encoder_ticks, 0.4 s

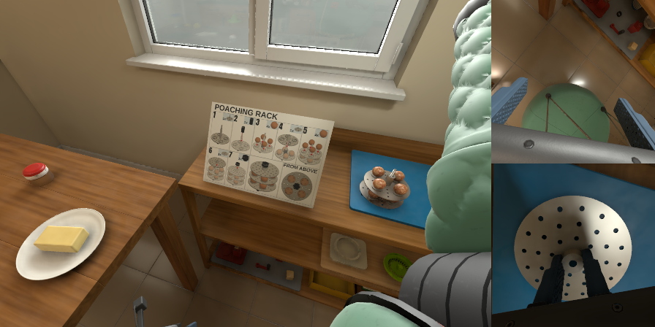R joints 116 47 118 83 59 48 -7, 277 -1032 829, 0 0 -100, -96 27 0, 24. L joints -33 5 -17 143 5 -90 3, 332 95 692, 27 -25 -93, -26 -95 18, 110. Torso joints 673. Base. Camera 131 -40 1439, 68 -29 -68, -39 -92 0
3367,2577,3395,2988,2721,2597,1970,24,1675,2106,1857,3673,2103,1024,2087,110,673,0,0,2048

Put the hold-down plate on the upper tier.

3375,2569,3384,2996,2720,2603,1969,0,1675,2106,1857,3673,2104,1024,2087,110,674,0,0,2048
